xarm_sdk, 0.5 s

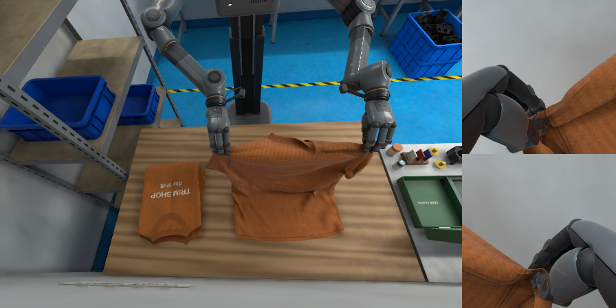R 801 -97 374, 57 3 -82, 82 5 57, 0, tips 17 46 120, 25 59 125, 6 59 125, -13 51 121. L 808 342 374, 57 -6 -82, -82 7 -57, 0, tips 18 -46 120, 25 -60 126, 6 -59 125, -13 -51 121. Base. Camera 1138 -30 957, -48 -7 -87, 0 100 -8
right.set_servo_cartesian([800.5, -96.6, 373.9, 145.3, 0.2, 93.3])
right.set_gripper_position(0)
right.move_thumb(16.6, 45.8, 120.3)
right.move_index(24.6, 59.0, 125.2)
right.move_middle(5.6, 58.5, 125.0)
right.move_ring(-12.9, 51.1, 120.8)
left.set_servo_cartesian([807.6, 341.5, 374.2, -145.1, -0.4, -95.5])
left.set_gripper_position(0)
left.move_thumb(17.9, -46.1, 120.0)
left.move_index(24.6, -60.0, 125.5)
left.move_middle(5.6, -58.6, 125.0)
left.move_ring(-12.9, -50.8, 120.5)
base.move(0.0, 0.0, 0.0)

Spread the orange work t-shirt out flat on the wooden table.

right.set_servo_cartesian([805.3, -93.7, 374.5, 145.3, 0.2, 93.7])
right.move_thumb(22.7, 75.4, 103.1)
right.move_index(22.5, 33.8, 113.0)
right.move_middle(5.6, 45.8, 118.4)
right.move_ring(-13.0, 51.0, 120.8)
left.set_servo_cartesian([810.0, 345.1, 373.7, -145.1, -0.4, -95.0])
left.move_thumb(22.2, -74.9, 102.8)
left.move_index(22.7, -33.3, 113.1)
left.move_middle(5.6, -44.8, 118.0)
left.move_ring(-13.0, -50.7, 120.5)
base.move(-4.8, 0.0, -0.2)
